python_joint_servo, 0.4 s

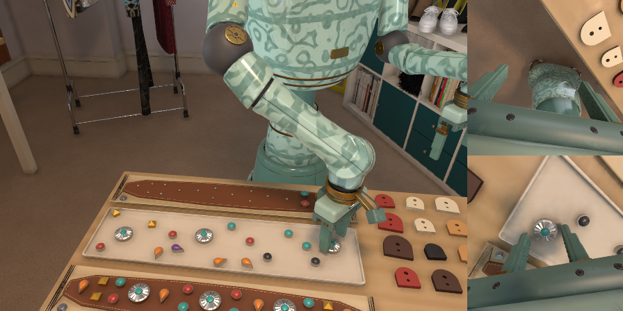R joints 57 32 -94 68 -131 68 10, 455 -239 33, 0 0 -100, 24 -97 0, 48. L joints 14 -4 -9 93 46 -131 57, 408 172 101, 0 0 -100, 0 -100 0, 110. Torso joints 448. Base. Camera 845 -683 628, -73 39 -57, 48 88 -1
right.servo_j([0.990, 0.561, -1.635, 1.183, -2.289, 1.195, 0.180])
right.gripper.move(0.048)
left.servo_j([0.239, -0.062, -0.157, 1.618, 0.800, -2.285, 0.990])
left.gripper.move(0.110)
torso.move(0.448)
base.move(0.000, 0.000, 0.000)

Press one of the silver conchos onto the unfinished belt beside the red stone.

right.servo_j([0.967, 0.534, -1.631, 1.130, -2.283, 1.166, 0.169])
